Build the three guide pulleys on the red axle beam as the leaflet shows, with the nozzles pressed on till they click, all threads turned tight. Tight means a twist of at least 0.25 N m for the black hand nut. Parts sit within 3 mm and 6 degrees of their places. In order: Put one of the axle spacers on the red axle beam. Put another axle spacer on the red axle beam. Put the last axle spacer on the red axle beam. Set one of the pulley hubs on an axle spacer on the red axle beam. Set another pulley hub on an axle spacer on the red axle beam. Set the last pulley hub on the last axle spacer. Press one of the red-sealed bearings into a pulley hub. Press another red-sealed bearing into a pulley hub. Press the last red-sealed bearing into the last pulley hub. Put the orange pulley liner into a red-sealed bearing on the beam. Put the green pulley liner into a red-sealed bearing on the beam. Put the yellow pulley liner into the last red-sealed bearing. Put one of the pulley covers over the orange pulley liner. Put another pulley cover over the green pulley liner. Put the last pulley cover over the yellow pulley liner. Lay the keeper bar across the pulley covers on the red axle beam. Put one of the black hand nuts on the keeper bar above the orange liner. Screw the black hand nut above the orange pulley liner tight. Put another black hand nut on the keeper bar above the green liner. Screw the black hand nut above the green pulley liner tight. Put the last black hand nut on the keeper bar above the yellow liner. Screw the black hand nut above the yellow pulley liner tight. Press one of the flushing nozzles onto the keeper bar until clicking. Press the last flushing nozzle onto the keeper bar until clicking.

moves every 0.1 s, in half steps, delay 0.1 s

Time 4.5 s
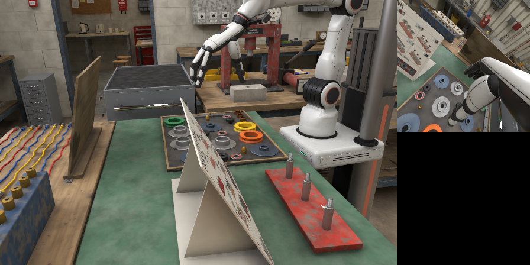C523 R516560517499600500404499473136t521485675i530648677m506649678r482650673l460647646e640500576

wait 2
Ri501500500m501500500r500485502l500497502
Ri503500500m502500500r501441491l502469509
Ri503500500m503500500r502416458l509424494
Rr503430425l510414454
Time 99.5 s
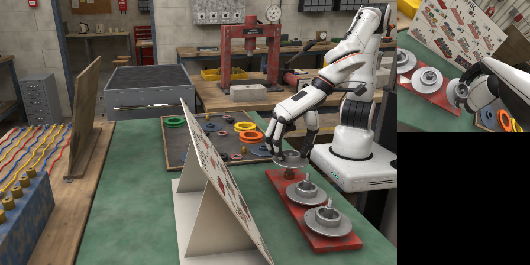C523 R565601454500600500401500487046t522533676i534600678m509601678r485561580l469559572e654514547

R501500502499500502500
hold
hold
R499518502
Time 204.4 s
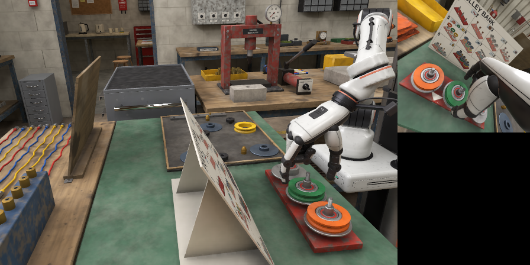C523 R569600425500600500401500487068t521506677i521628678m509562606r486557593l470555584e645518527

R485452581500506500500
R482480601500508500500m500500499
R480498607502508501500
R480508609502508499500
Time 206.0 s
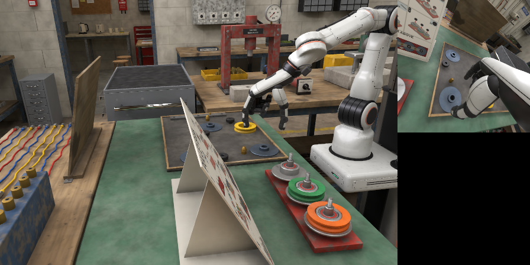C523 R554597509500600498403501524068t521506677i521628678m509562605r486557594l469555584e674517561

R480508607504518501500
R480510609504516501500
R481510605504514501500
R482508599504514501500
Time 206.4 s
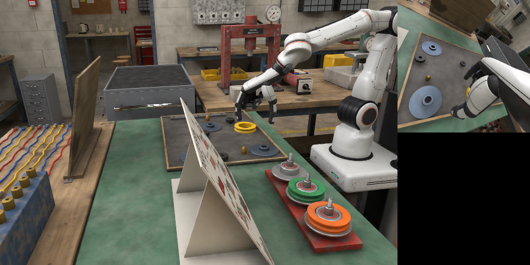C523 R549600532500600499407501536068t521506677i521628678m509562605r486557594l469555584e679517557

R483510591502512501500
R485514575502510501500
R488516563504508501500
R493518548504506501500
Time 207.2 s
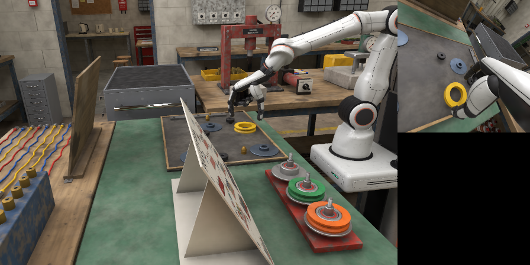C523 R545606560500600499411501546068t521506677i521628678m509562605r486557594l469555584e676516550

R499508502
hold
hold
hold
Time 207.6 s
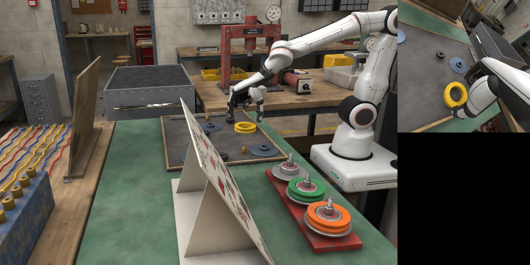C523 R544608561500600500412501547068t521506677i521628678m509562605r486557594l469555584e675516550

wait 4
R500502500
hold
hold
hold
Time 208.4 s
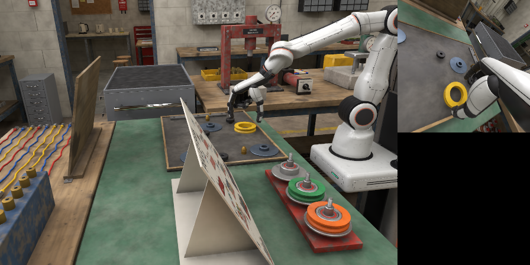C523 R544609561500600500412500547068t521506677i521628678m509562605r486557594l469555584e675516550

R502516501
R504532499
R502538499
R500534500t500503500i501497500
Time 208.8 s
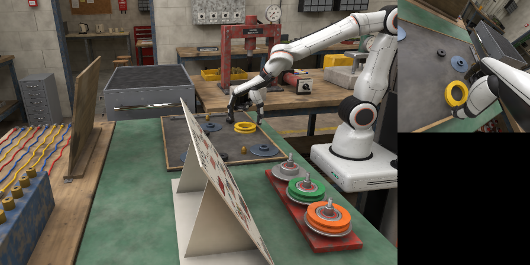C523 R545612560501600500412501547068t521506677i521628678m509562605r486557594l469555584e674516550

R501528502t500504500i501496500r500500499
R501518502t500512500i501488500m500500497r500501497l501501498
R500508500t500502500i500496500m500499500r499500500l501500500
Rt500498500i500502500m500500501
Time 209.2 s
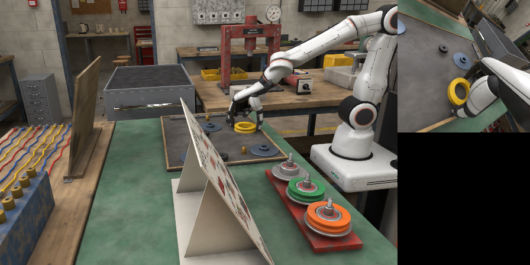C523 R545618560500600500412501547060t521511677i522622678m509562604r486557593l470555584e672516550

Rt500496500i500504500m500500502r500500502
Rt500502500i500499500
R502502501500500500500t500505500i500499500
hold
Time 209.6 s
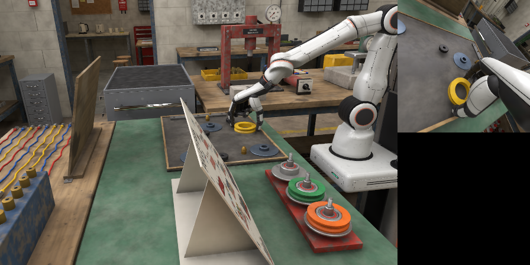C523 R545618560500600500412500547062t521509677i522623678m509562605r486557594l470555584e672516550

Rt500505500
R500500500i500494500r500500499
Rt501514499i501484500m500500496r500500496l500501497
Rt501522498i502474499l501500496
Rt501525498i502473498m500500495r500500496l501501496
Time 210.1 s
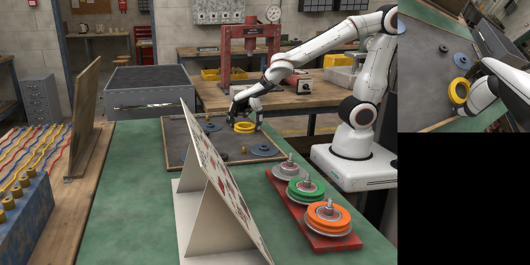C523 R545618560500600500412500547056t522514677i521621678m509562605r486557593l470555584e672516550

Rt501526497i502472497m500500495r500500496l501501496
Rr500500496
Rm500500496r500501496l500501497
Rm500500496r499501496l500501497
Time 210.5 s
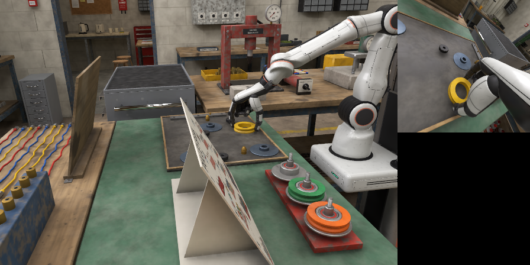C523 R545618560500600500412500547055t521515677i521620678m509562598r486557587l470557578e672516550

hold
R500498500m500500496r499501496l500501497
R500480500m500500496l500501497
R501458498
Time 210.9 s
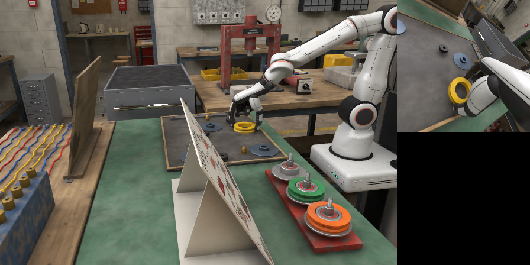C523 R545618560500600500412500547055t521515677i521620678m509562593r486558583l469558575e672516550

R504438480500498500500m500501497r500502498l500501498
R510430459500494500500
R514440429500488500500
R518460407501484498500
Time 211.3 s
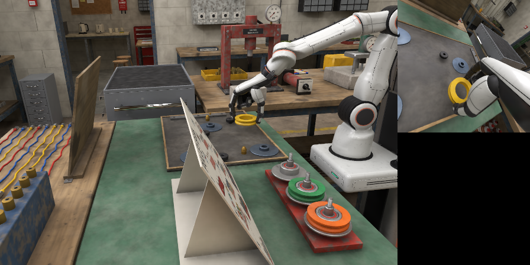C523 R546607556499600500411499546055t521515677i521620678m509563589r486560580l469559572e678517551

R521474398499482498500
R522480394498480499500
R522482392498480499500
R522482392497480497500
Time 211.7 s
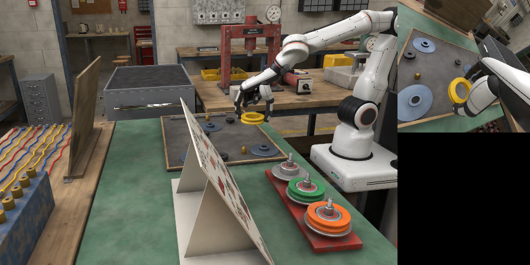C523 R550600535499600501406499534055t521515677i521620678m509563589r486560580l469559572e680518558

R522482394497478497500
R522482394497476497500
R522482394496476499500
R522480394496476499500
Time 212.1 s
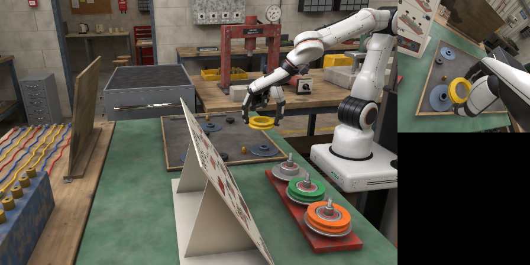C523 R554596512499600502402499519055t521515677i521620678m509563589r486560580l469559572e676517562

R521482396497478497500
R520482393496480499500
R522486394496482499500
R520486400496484499500
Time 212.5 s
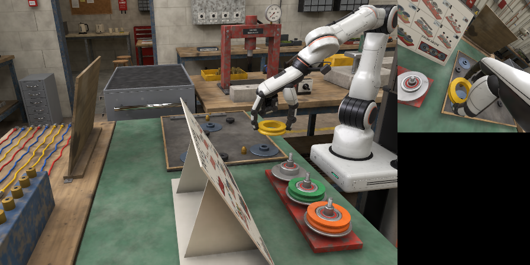C523 R559592488499600501400499503055t521515677i521620678m509563589r486560580l469559572e668516561

R518490407496486499500
R517492418498490499500
R516496428498490499500
R514502437496492499500
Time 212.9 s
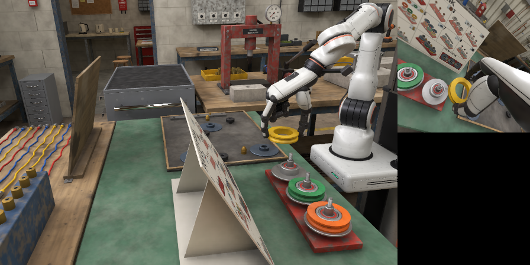C523 R563590468499600501400499493055t521515677i521620678m509563589r486560580l469559572e660514555

R511508447496494499500
R510514457498494499500
R505520474
R503526488498498499500
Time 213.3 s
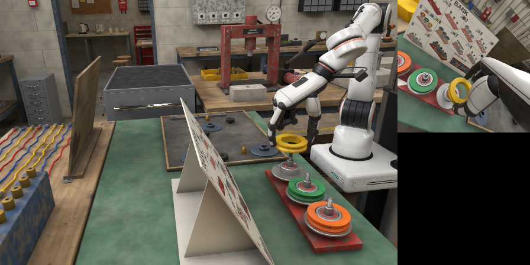C523 R565592456500600501401500488055t521515677i521620678m509563589r486560580l469559572e655514549

R501524496
R500520500
R501516502
R501512504
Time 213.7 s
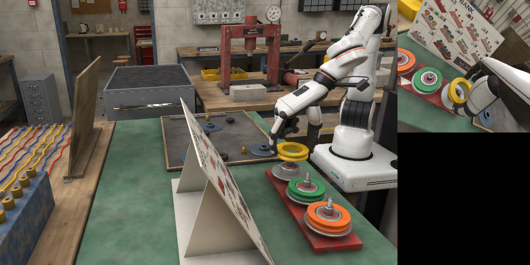C523 R566597454500600501401500487055t521515677i521620678m509563589r486560580l469559572e654514547

R501506502
R499502502
R499500502
hold
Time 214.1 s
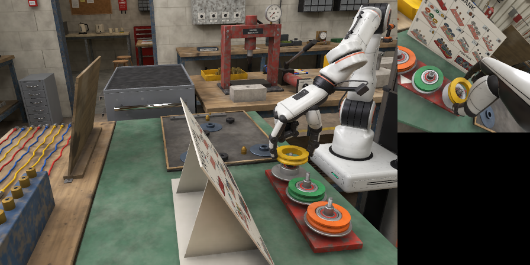C523 R566599454500600501401500488055t521515677i521620678m509563589r486560580l469559572e654514547

hold
R501498502
hold
R501498504
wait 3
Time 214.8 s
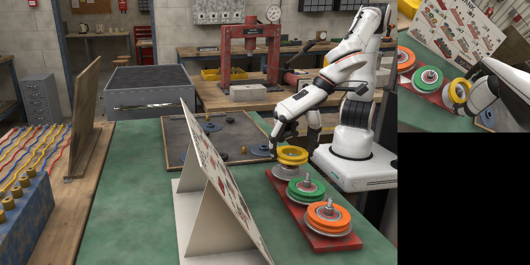C523 R566600454500600500401500488055t521515677i521620678m509563589r486560580l469559572e654514547

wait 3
R499512502
R499526502
R499528504
R501518502
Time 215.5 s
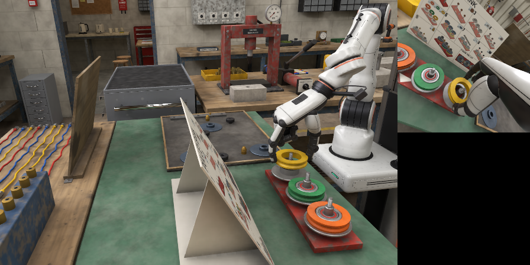C523 R566604454500600501401500488055t521515677i521620678m509563589r486560580l469559572e654514546

R501514502
R501512502
R499506502
hold
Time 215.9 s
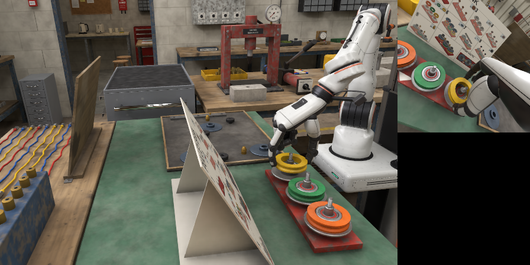C523 R566606454499600500401500488056t521514677i521619678m509563589r486560580l469559572e653514546

hold
R499500502
R499496502
R499494502
R499496502
